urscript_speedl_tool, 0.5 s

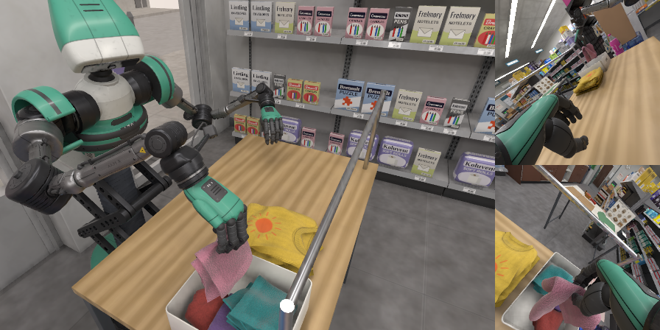R -48 431 406, -4 100 0, 88 3 -47, 6, tips 12 40 123, 21 60 125, 4 61 125, -13 56 122, -27 57 110. L 71 549 1014, 4 91 -41, -12 41 90, 32, tips 15 -23 125, 21 -70 126, 4 -71 125, -12 -71 122, -28 -73 109. Base. Camera 666, -1 55 84, 100 2 0

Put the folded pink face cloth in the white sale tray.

speedl(in_tool([0.007, 0.009, 0.058, 0.07, -0.24, 0.00]), a=5) # right
rq_move(255) # right
set_thumb([0.000, 0.000, 0.000]) # right
set_index([0.000, 0.000, 0.000]) # right
set_middle([0.000, 0.000, 0.000]) # right
set_ring([0.000, 0.000, 0.000]) # right
set_little([0.000, 0.000, 0.000]) # right
speedl(in_tool([0.000, 0.000, 0.000, 0.00, 0.00, 0.00]), a=5) # left
rq_move(169) # left
set_thumb([0.000, 0.000, 0.000]) # left
set_index([0.000, 0.000, 0.000]) # left
set_middle([0.000, 0.000, 0.000]) # left
set_ring([0.000, 0.000, 0.000]) # left
set_little([0.000, 0.000, 0.000]) # left
set_base([0.000, 0.000, 0.000])
